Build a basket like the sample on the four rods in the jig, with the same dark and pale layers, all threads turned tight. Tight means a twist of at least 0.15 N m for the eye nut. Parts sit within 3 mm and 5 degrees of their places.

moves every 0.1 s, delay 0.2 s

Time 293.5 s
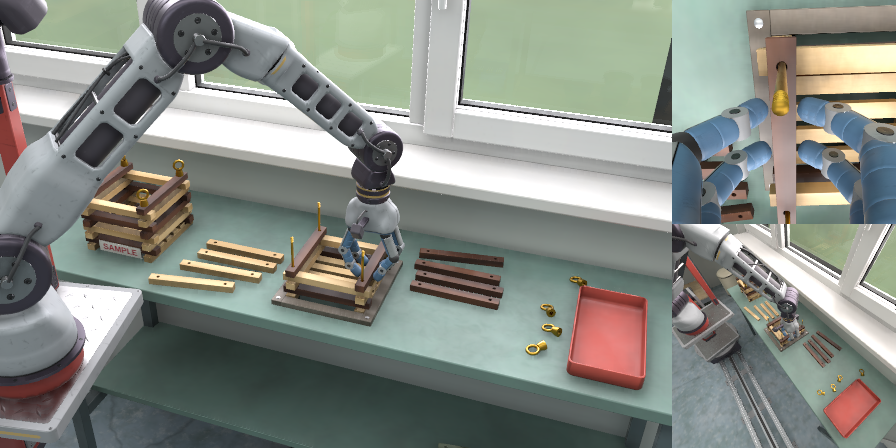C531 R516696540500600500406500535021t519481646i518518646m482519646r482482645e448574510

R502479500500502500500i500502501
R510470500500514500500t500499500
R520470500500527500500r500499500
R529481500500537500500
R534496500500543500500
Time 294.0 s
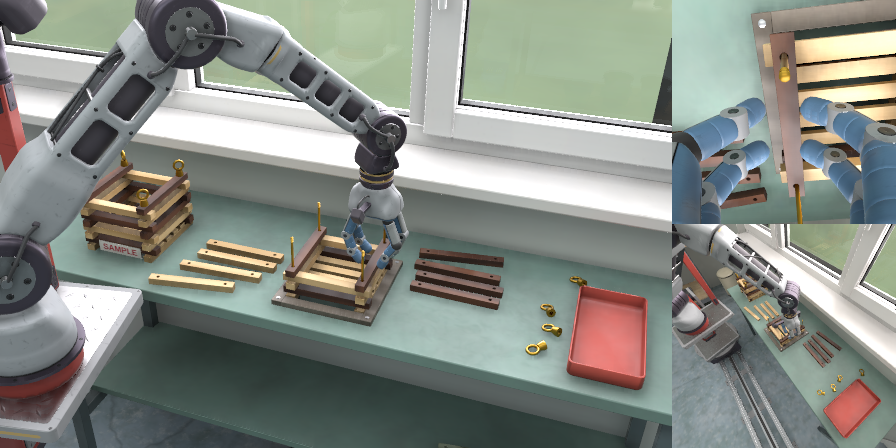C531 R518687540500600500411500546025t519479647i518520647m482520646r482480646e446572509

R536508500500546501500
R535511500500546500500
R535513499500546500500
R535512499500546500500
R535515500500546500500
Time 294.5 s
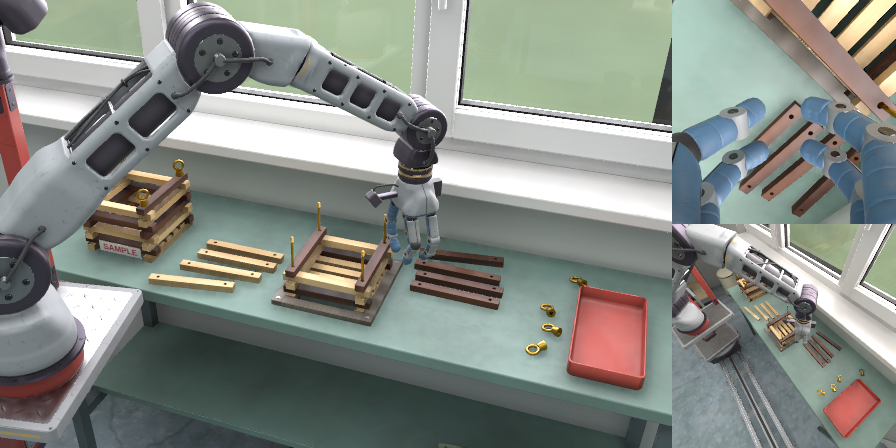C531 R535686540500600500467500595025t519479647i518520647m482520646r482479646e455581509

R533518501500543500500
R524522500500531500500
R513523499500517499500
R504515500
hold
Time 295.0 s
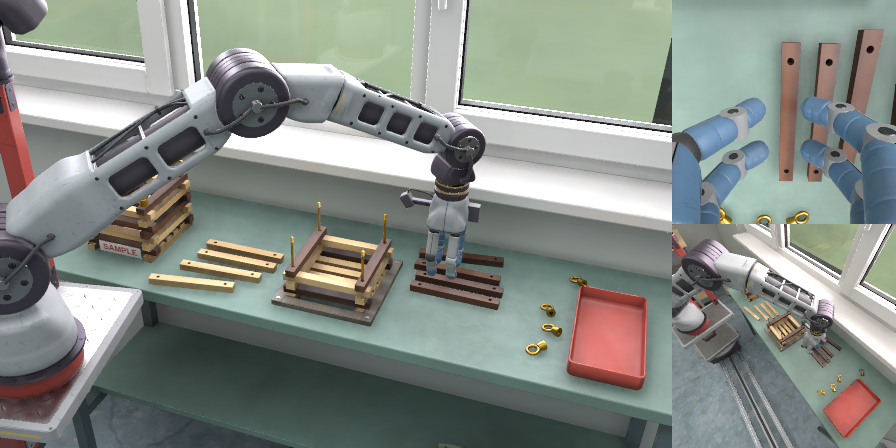C531 R550695540499600499534501594025t519479647i518520647m482520646r482479646e467598510

hold
hold
hold
R501509500
R501517501501500500500
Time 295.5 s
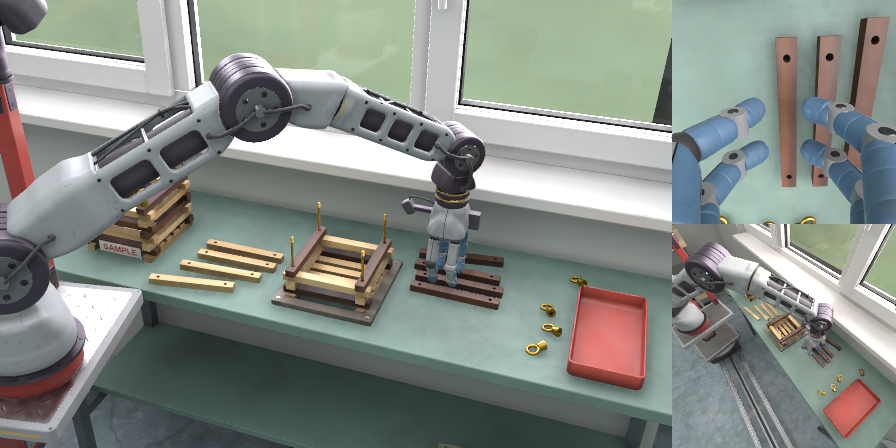C531 R551698540500600499536501593025t519479647i518520647m482520646r482479646e468600511

R501521500
R500517500
R500514499
R499511499
R499508498
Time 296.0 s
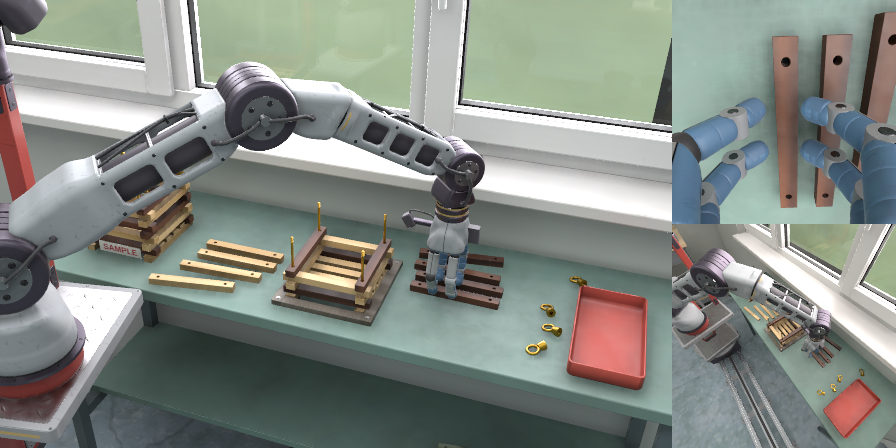C531 R551706540500600500536500593025t519479647i518520647m482520646r482479646e470604511

R499507497
hold
hold
hold
Rt500502500i500498500m500498500r500501500
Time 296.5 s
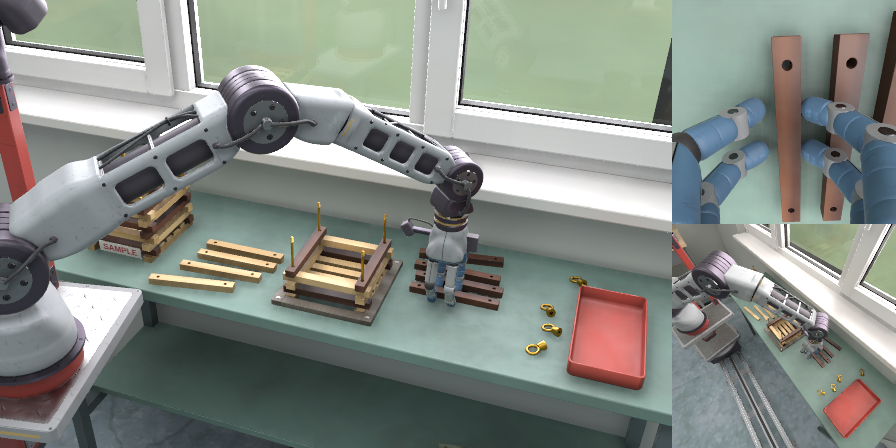C531 R551709539500600500536500593025t519479647i518520647m482521647r482479646e470605511

Rt500505500i500495500m500495500r500504500
Rt500505500
Rt500505500i500495500m500495500r500504500
R500501500t500501500i500499500m500499500r500501500
Rt500509496i500487495m500488495r500512496
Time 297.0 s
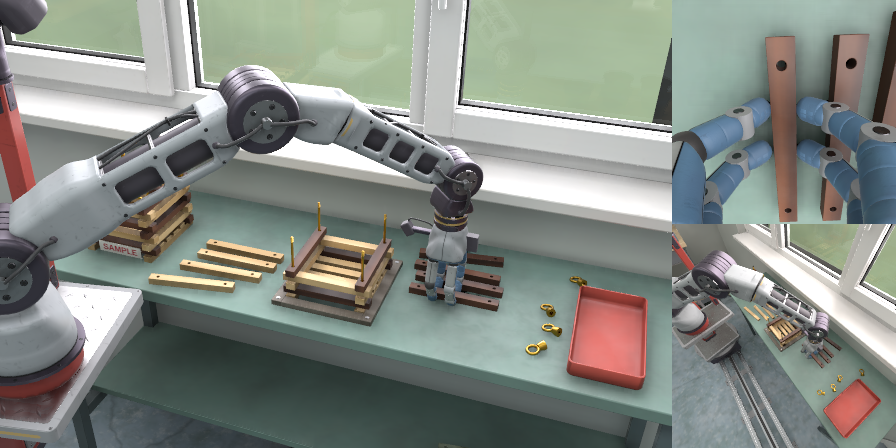C531 R551709539500600500536500593017t519484647i518517647m482517647r482482646e470605511

R500500500t500517492i500477489m500477489r500522490
R500499500t500518491i500474487m500475487r500524488
R500496500t500516492i500476488m500477489r500522489
R500491500
R500482500t500517492i500475488m500477489r500523489
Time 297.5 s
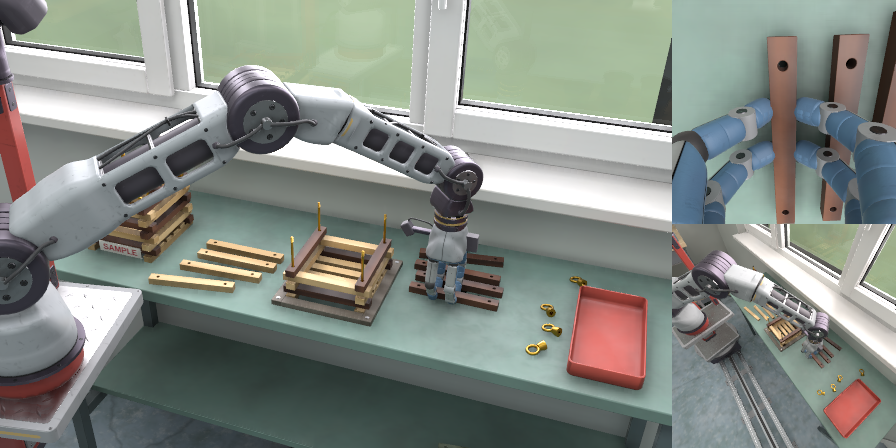C531 R551709539500600500536500593012t519486646i518514646m482514645r482486645e470605511

R500467500i500474487m500476488r500524488
R498452500
R489445501
R477447501
R461458502
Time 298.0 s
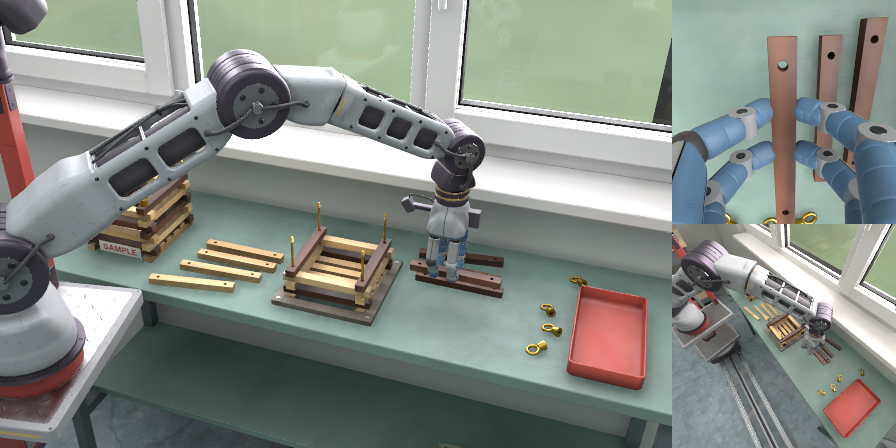C531 R550693539501600500537500593012t519486646i518514646m482514645r482486645e467599510

R450471501
R442483502499499501500
R440489502
R439492502500499501500
R439492501
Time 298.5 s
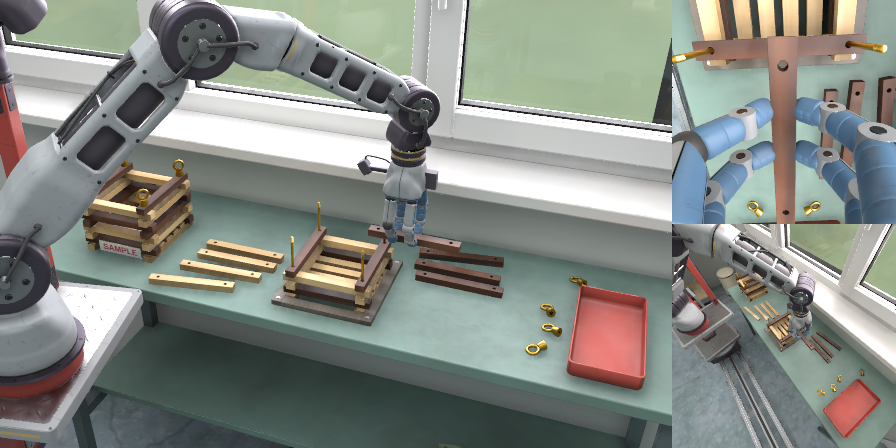C531 R528677540501600500536500593012t519486646i518514646m482514645r482486645e451576508

R441492502
R446493502500499501500
R458495501
R472497501
R486498501
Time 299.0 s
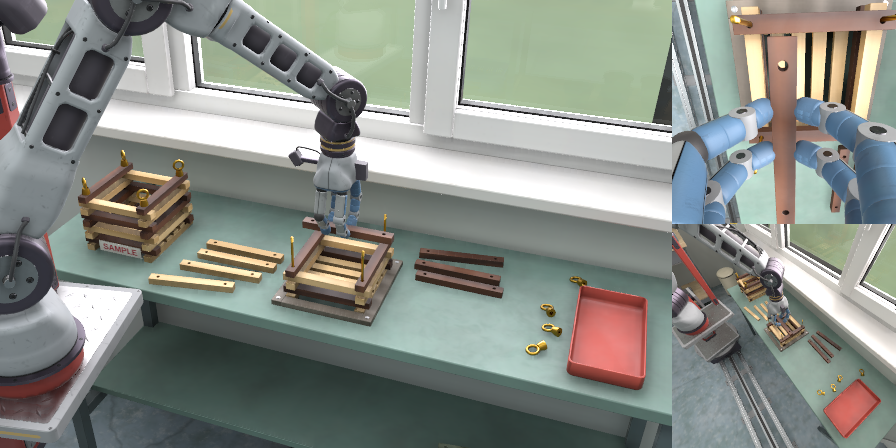C531 R498673541501600500534500594012t519486646i518514646m482514645r482486645e430559505

hold
hold
hold
R498501492500499500500
R496502486
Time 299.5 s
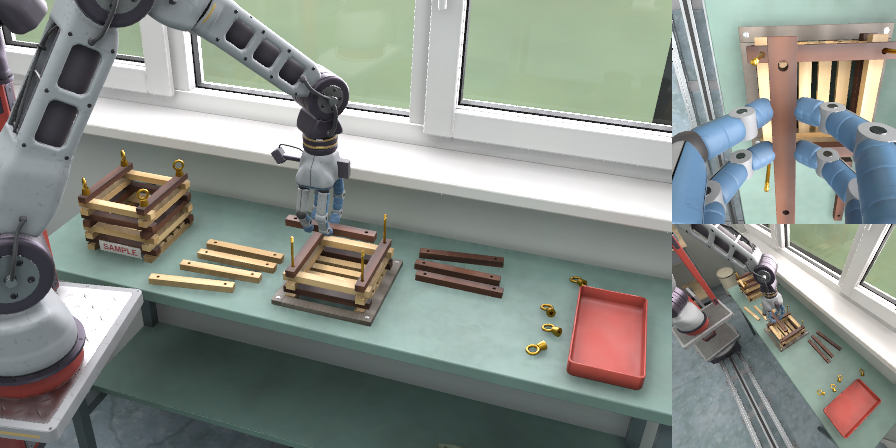C531 R493673541500600500534500594012t519486646i518514646m482514645r482486645e425556504

R495502485
R497503490
R499504495
R500506498499500500500
R499507500
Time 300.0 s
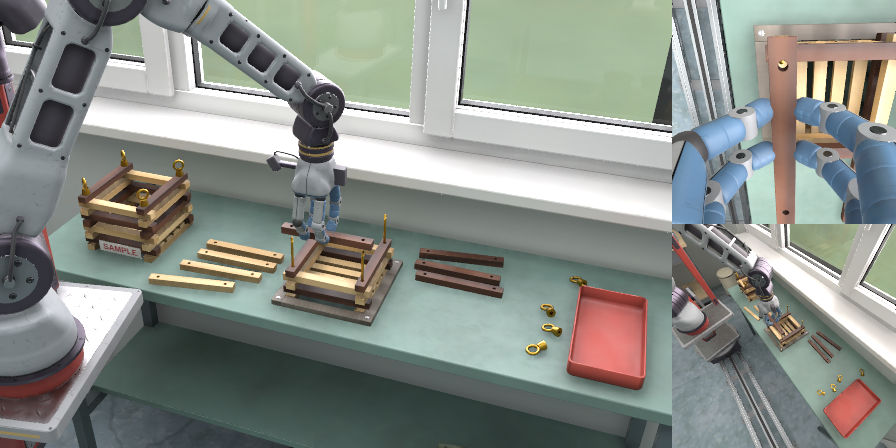C531 R492674536500600500534500594012t519486646i518514646m482514645r482486645e424555501

R499508500
R500506500
hold
hold
hold
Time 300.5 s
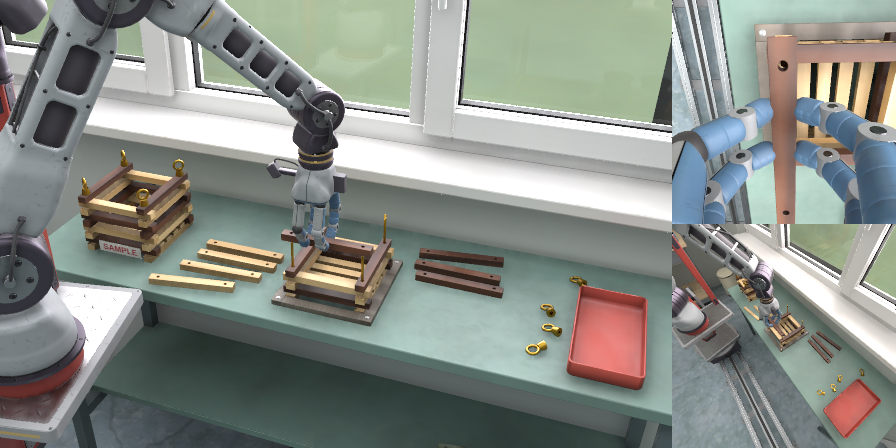C531 R491677536500600499533501594012t519486646i518514646m482514645r482486645e425556502

R500509500
R500519500
R500529500
R500531500
R500527500
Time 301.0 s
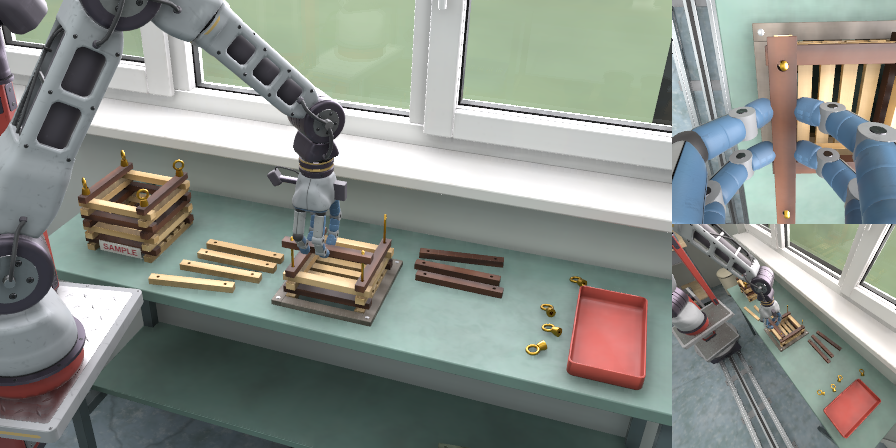C531 R491682536500600499533501594012t519486646i518514646m482514645r482486645e427557503

R500518500
R500509500
hold
hold
Rt500513494i500480491m500481492r500518492
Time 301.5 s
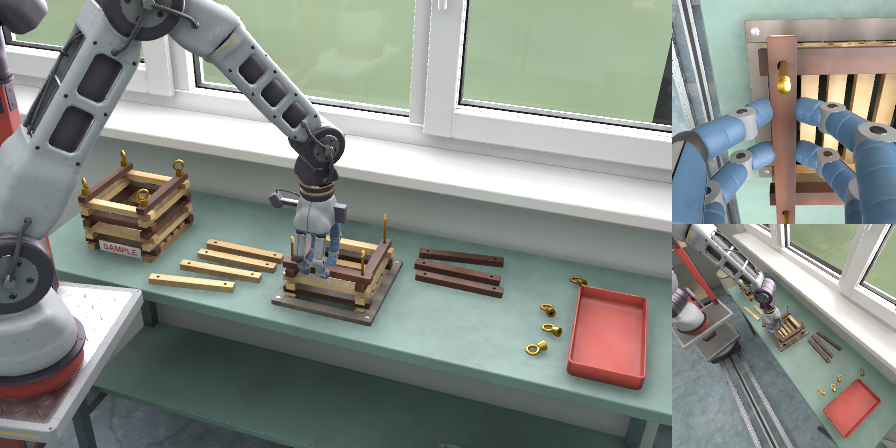C531 R491692536500600500533500594012t519486646i518514646m482514645r482486645e433561506

Rt500505499i500493498m500493498r500506498
R500500500t500499500i500500501m500501500r500499500
Ri500501500
hold
Rt500500499i500501499m500500499r500500499
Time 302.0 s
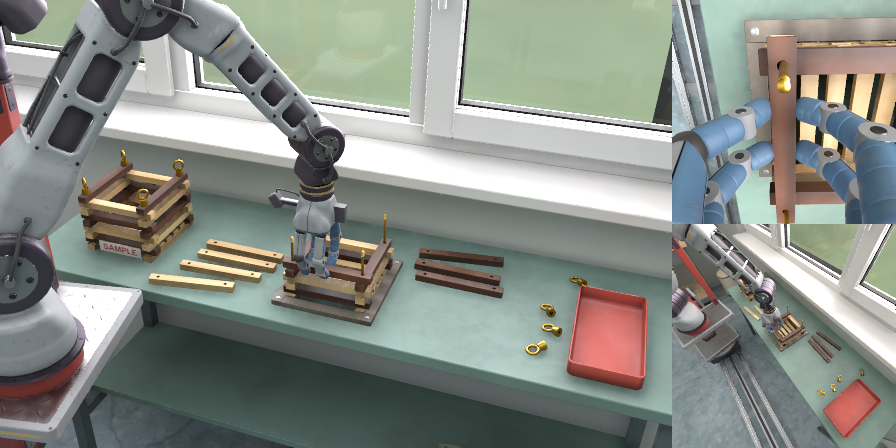C531 R491692536500600500533500594015t519485646i518515647m482515646r482484646e433561506

Rt500497500i500502500m500502500r500498500
Rt500497500i500503500m500503500r500497500
Ri500502500
Ri500502500
R500498500t500499500i500502500m500502500
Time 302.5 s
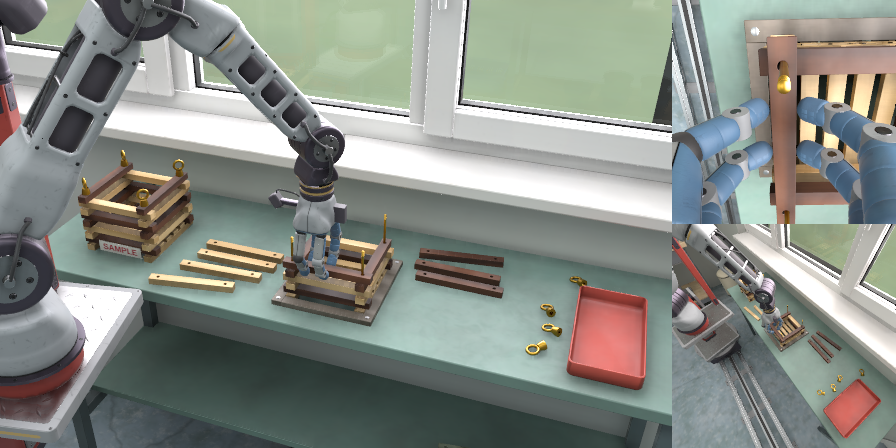C531 R491692536500600500533500594021t519482646i518518646m482518646r482482645e433561506

R500491500t500498501m500502501r500499501
R502480500r500498501
R510467502
R521459504
R538467508
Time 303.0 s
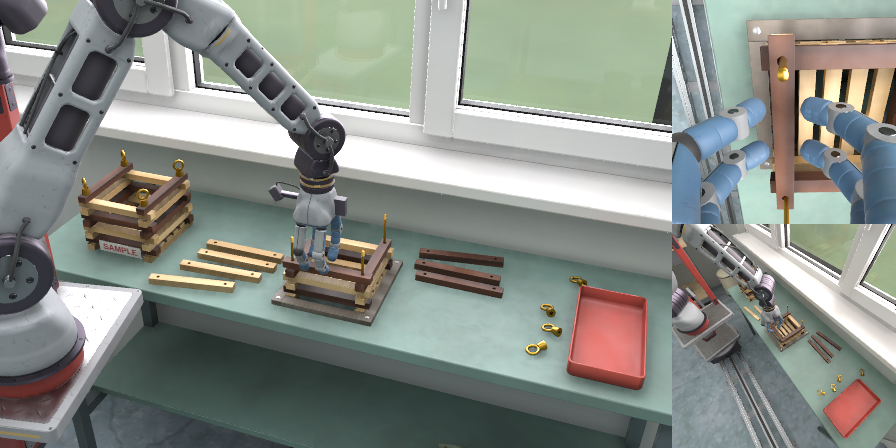C531 R492686536500600500533500594025t519479647i518520646m482521646r482480646e431560505

R552481511
R560498513
R561506512500501500500
R560515512
R559520512
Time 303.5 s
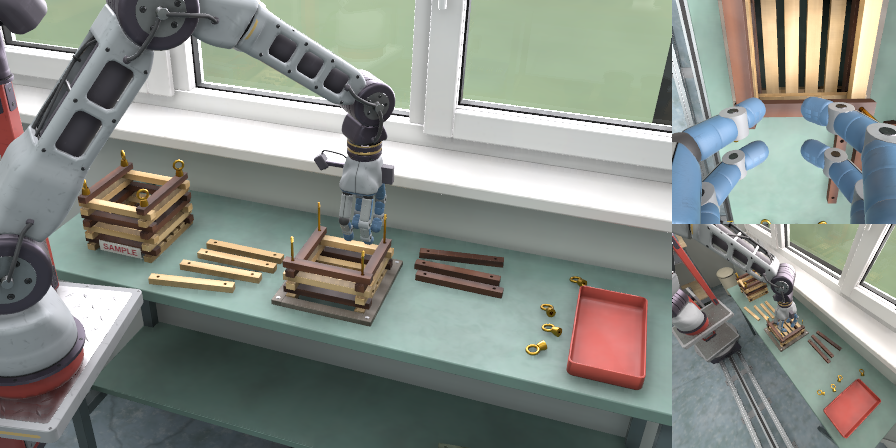C531 R515676540500600499534501594025t519479647i518520646m482521647r482479646e438565506

R558525512501501499500
R556528511
R552530511500501499500
R546531510
R530529506
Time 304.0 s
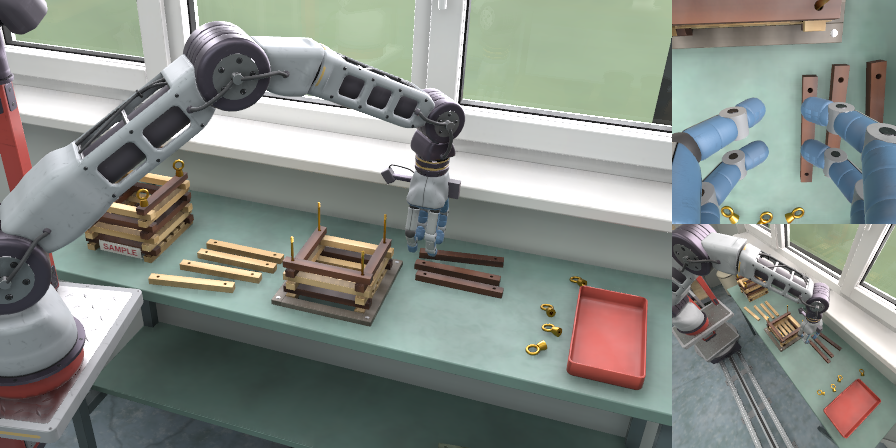C531 R544687546499600500535500594025t519479647i518520646m482521647r482479646e460589512

R514524502
R503513501
hold
R500500500
hold
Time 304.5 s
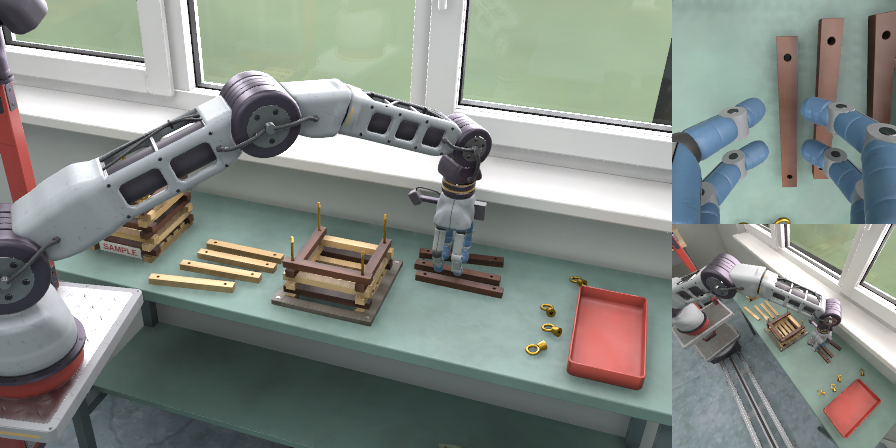C531 R555698548500600499536501593025t519479647i518520646m482521647r482479646e471609515

hold
R500509500
R500517500
R500521500
R500517500
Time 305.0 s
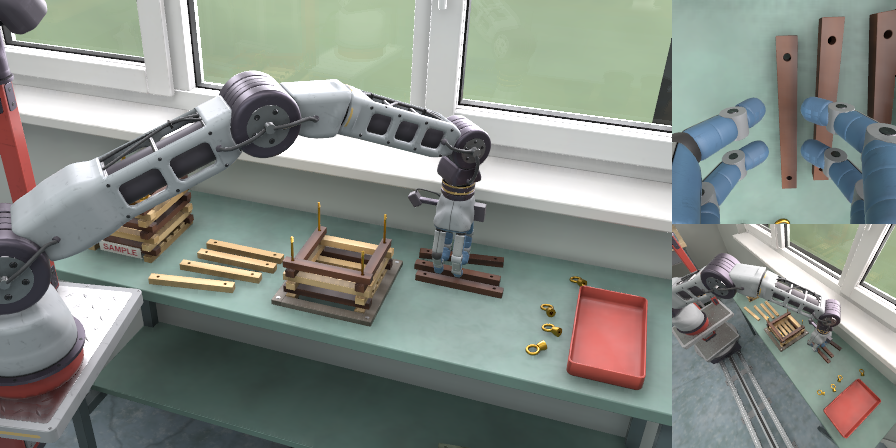C531 R555700548500600500536500593025t519479647i518520646m482521647r482479646e471609515

R500514500
R500510500
R500505500
hold
R500501499
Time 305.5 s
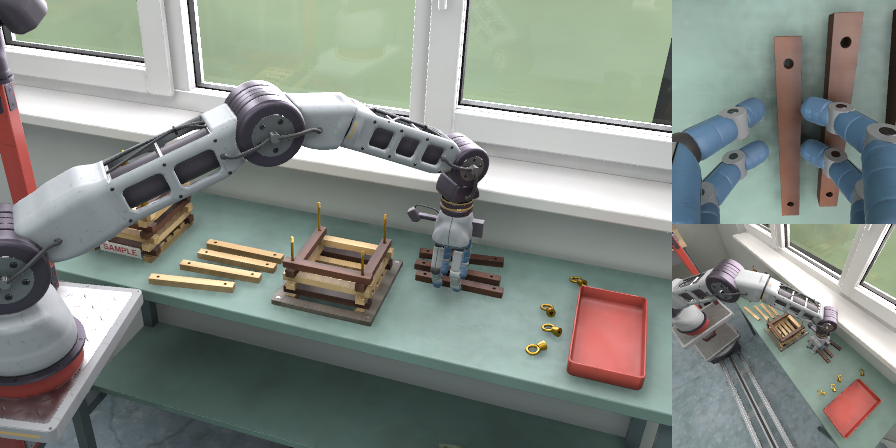C531 R555707548500600499536500593025t519479647i518520646m482521647r482479646e472613516

hold
R500501498
R499501498
R499501497
R499502498
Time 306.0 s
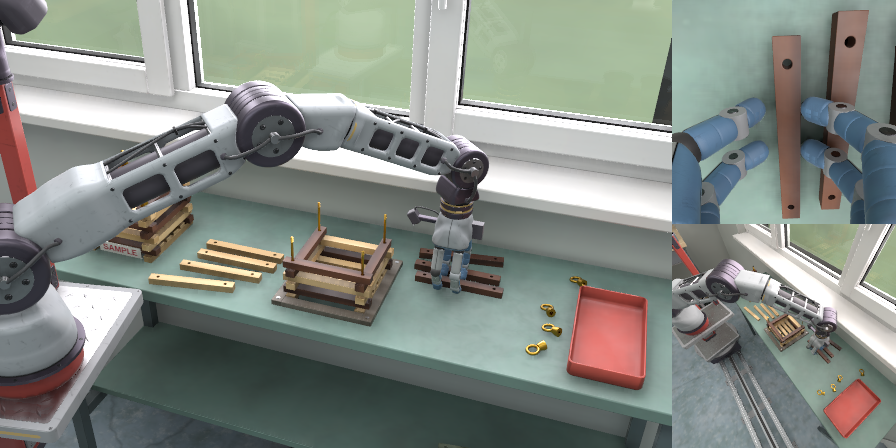C531 R555708548500600500536500593025t519479647i518521646m482521647r482479646e472613516

hold
R499502500
R500501500
R500501500
hold
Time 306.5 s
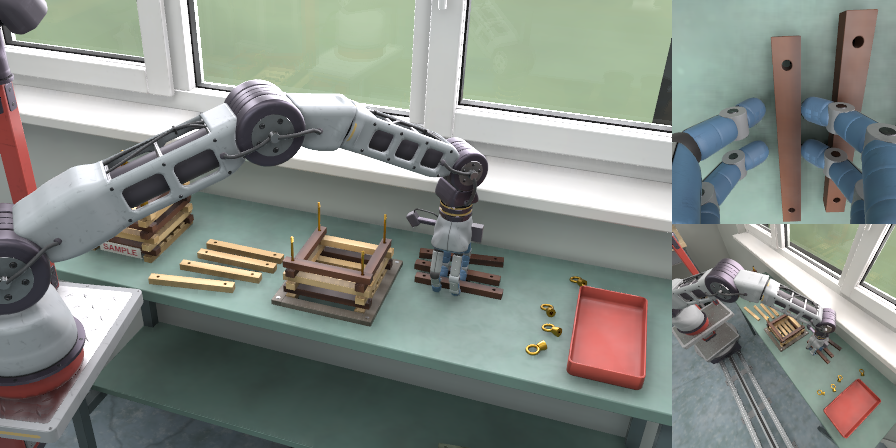C531 R554709547500600500536500593025t519479647i518521646m482521647r482479646e472612515

hold
hold
Rt500504500i500497500m500496500r500503500
Rt500506500i500496500m500495500r500504500
Rt500506500m500495500r500505500
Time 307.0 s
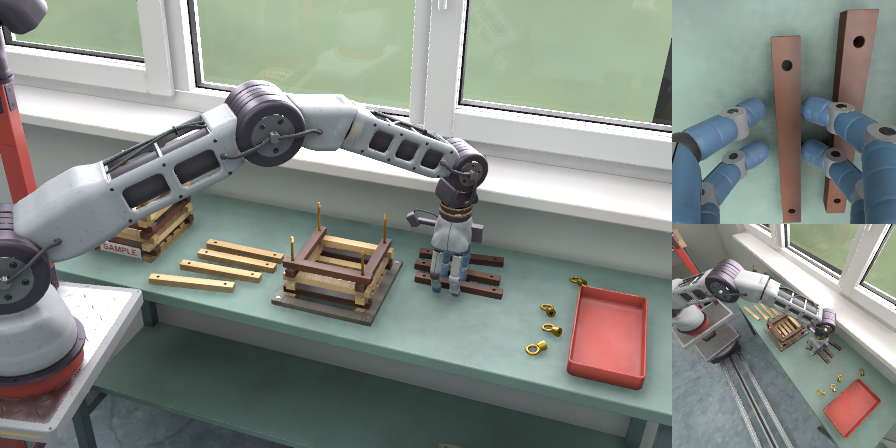C531 R554709547500600500536500593025t519479647i518521646m482521647r482479646e472612515

Ri500496500m500495500r500505500
Rt500504498i500495498m500494498r500505498
Rt500512494i500484493m500483492r500516493
Rt500519491i500475488m500474487r500524488
R500498500t500516493i500478490m500477489r500522490
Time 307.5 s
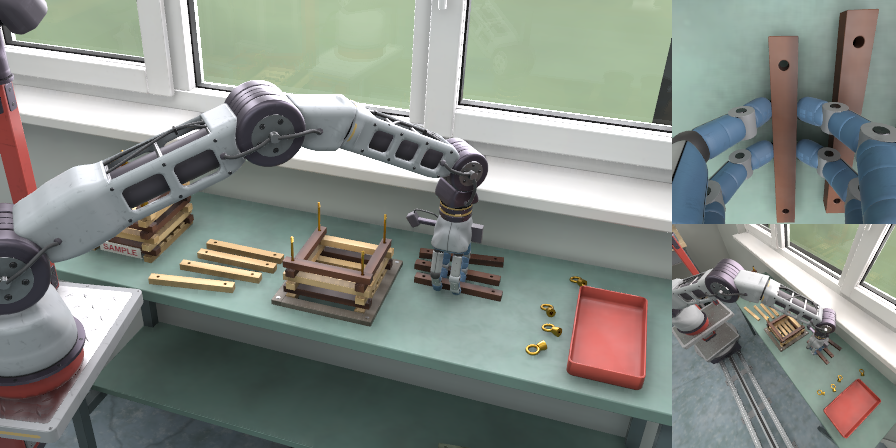C531 R554709547500600500536500593015t519485647i518516646m482516647r482485646e472612515

R500493500t500517492i500476489m500476489r500524489
R500485500m500476488
R500471500r500523489
R500455500
R500441500
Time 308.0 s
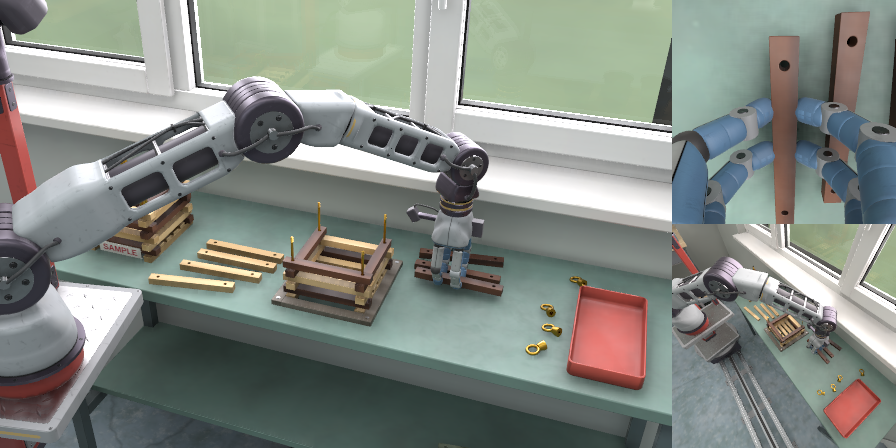C531 R554705547500600500536500593012t519487646i518515645m482514646r482486645e472611515

R499436501
R489441504i500477489m500477489r500522489
R472453509
R454469514
R443486517
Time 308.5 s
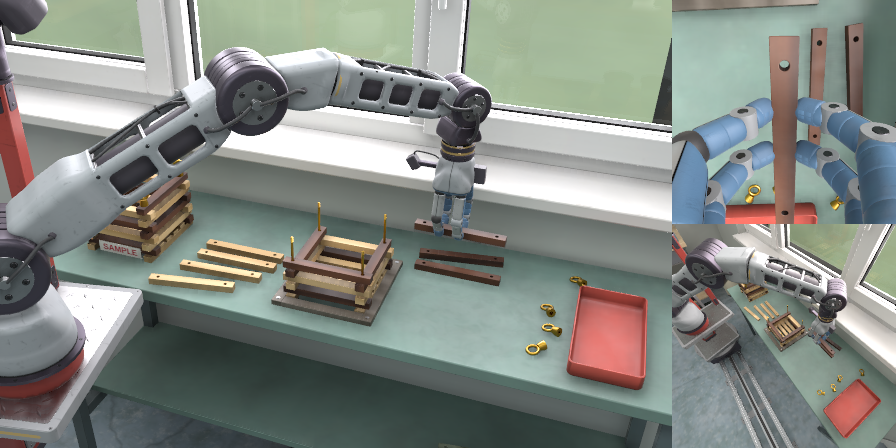C531 R551677548500600500536500593012t519487646i518515645m482514646r482486645e466599513

R438497518500499501500
R436502518
R437502518
R439503518
R448502516
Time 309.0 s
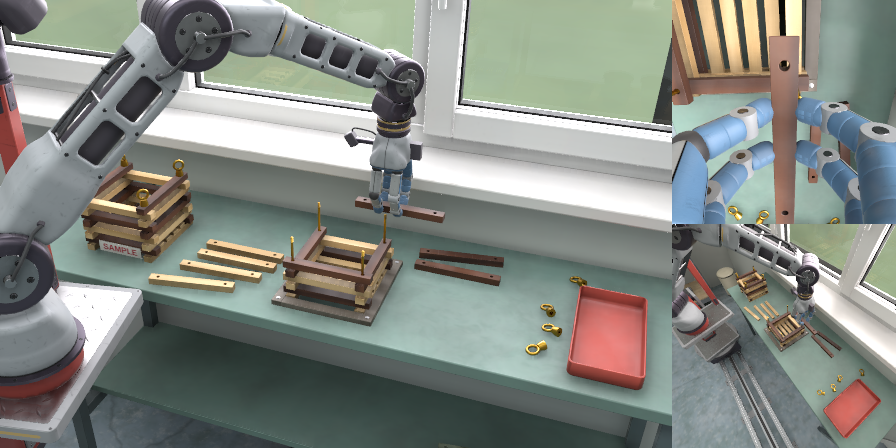C531 R522672557500600500535500594012t519487646i518515645m482514646r482486645e447575515

R462502512500499501500
R478501507
R490501503
hold
hold
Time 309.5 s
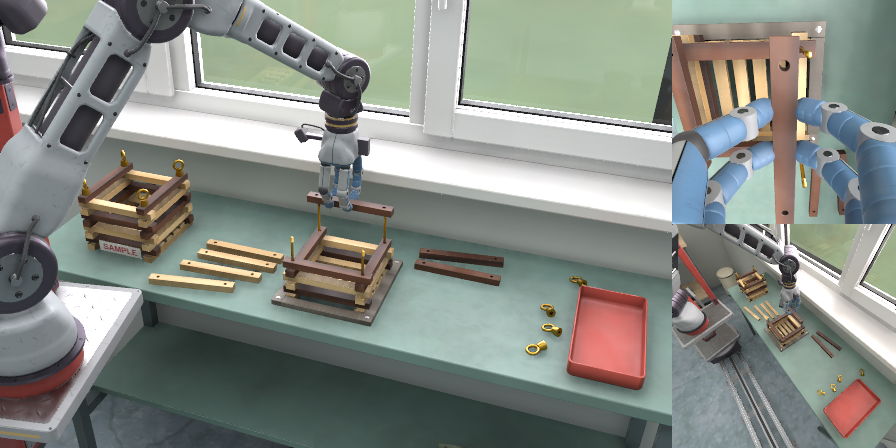C531 R502673563500600500534500594012t519487646i518515645m482514646r482486645e434566516

R501499499
hold
hold
hold
hold
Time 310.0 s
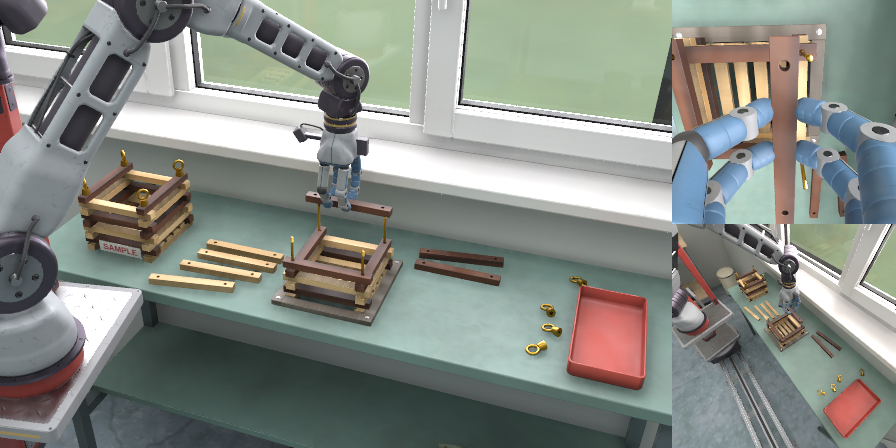C531 R502673563500600500534500594012t519487646i518515645m482514646r482486645e433565516

hold
R502501507500499499500
R504502512500498499500
R504503513
R503504509
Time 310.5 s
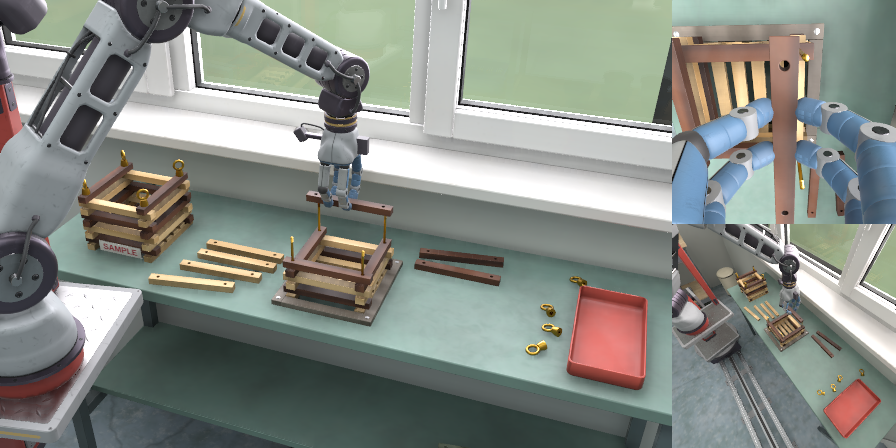C531 R502673564500600500533500594012t519487646i518515645m482514646r482486645e433566516

R502504505
R501506502
R500508500
R500509500
hold
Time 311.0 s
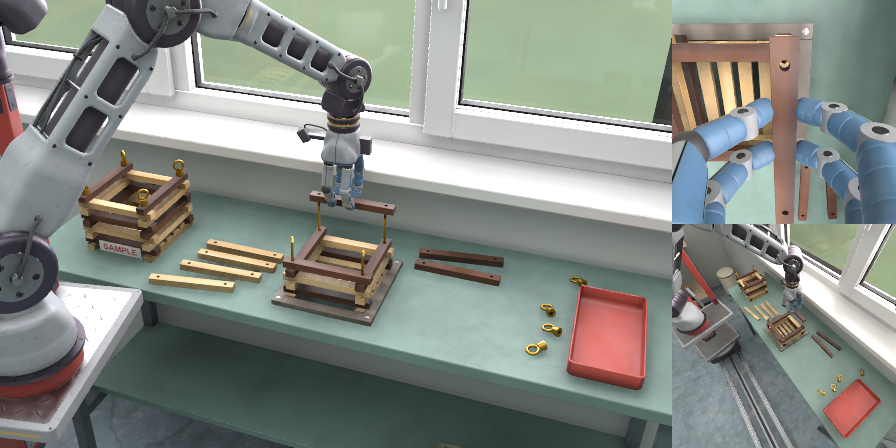C531 R504675568500600500532500595012t519487646i518515645m482514646r482486645e435568519

R500502500
hold
hold
hold
R500509500
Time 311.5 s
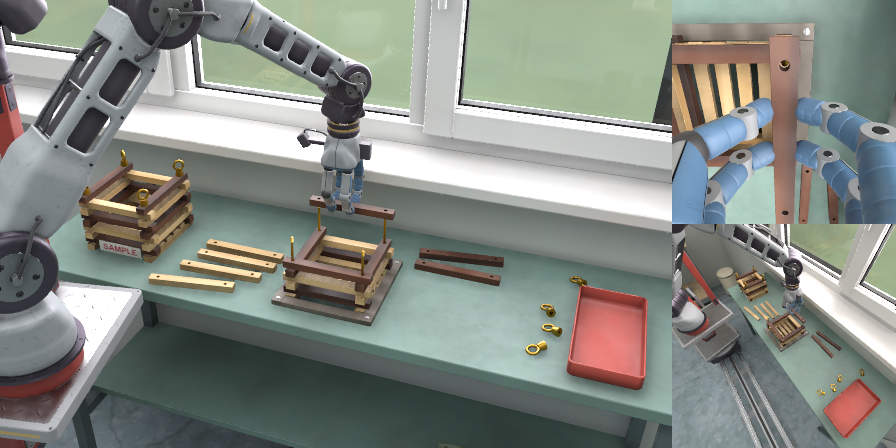C531 R503677567500600500532500595012t519487646i518515645m482514646r482486645e436569520

R500519500
R500529500
R500531500
R500527500
R499518500
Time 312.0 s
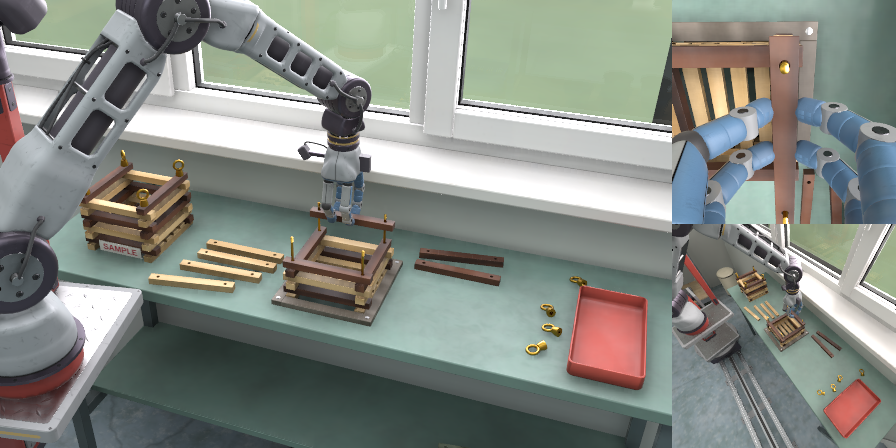C531 R504685568500600500532500595012t519487646i518515645m482514646r482486645e438571521

R500508500
hold
hold
hold
Rt500508496i500488495m500488495r500512495
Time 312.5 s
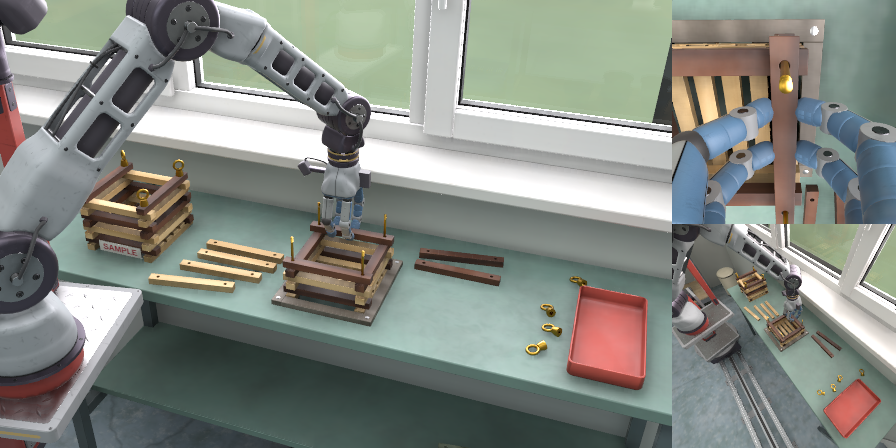C531 R504692568500600500532500595012t519487646i518515645m482514646r482486645e441574523

Rt500499500i500499500m500499500r500501500
Ri500501500m500501500r500499500
hold
Rt500500499i500501500m500501500r500500499
Rt500499500r500499500
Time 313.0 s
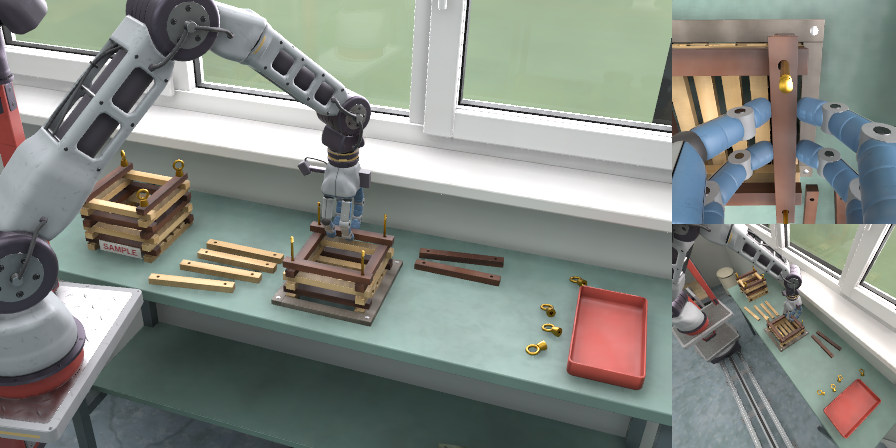C531 R504692568500600500532500595016t519485646i518517646m482516646r482484646e441574523

Rt500497500i500503500m500503500r500497500
hold
Rt500497500
Rt500498500
R500495500t500498501i500501501m500501501r500498501
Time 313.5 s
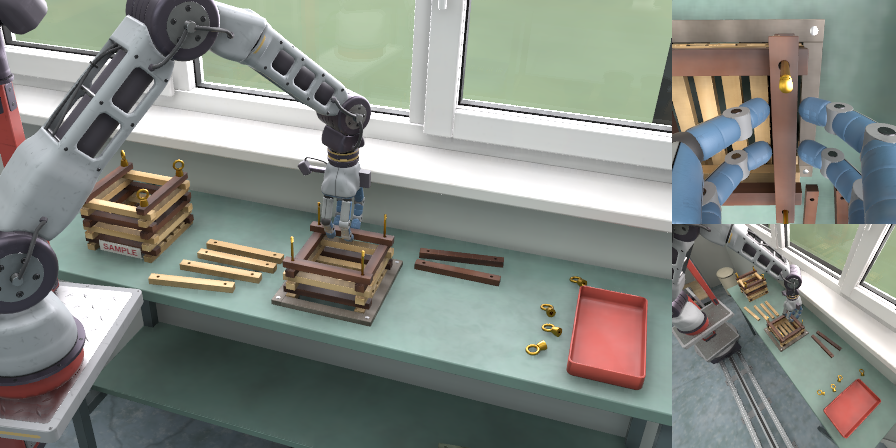C531 R504692568500600500532500595021t519482646i518519646m482519646r482482646e441574523

R500486500
R500470500m500501501
R500454500t500499500m500501500
R487452500
R466465501
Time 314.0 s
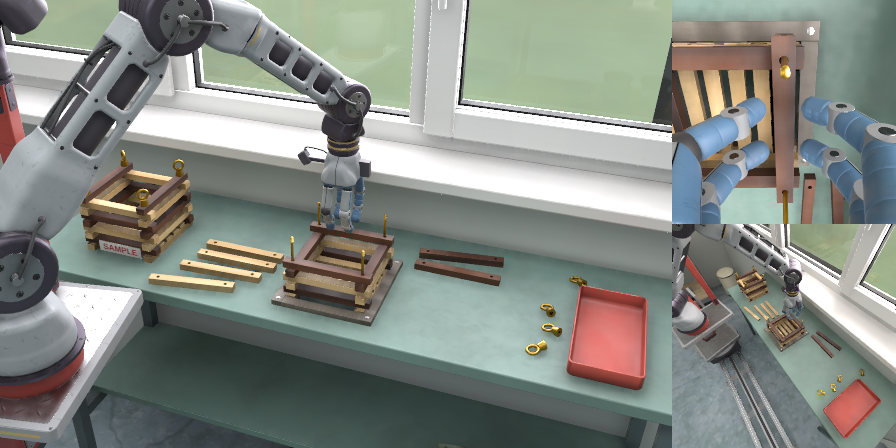C531 R503684567501600500532500595025t519480647i518521647m482520647r482480646e439572521

R448483502
R439497501
R437509501
R438518501500501501500
R440526501
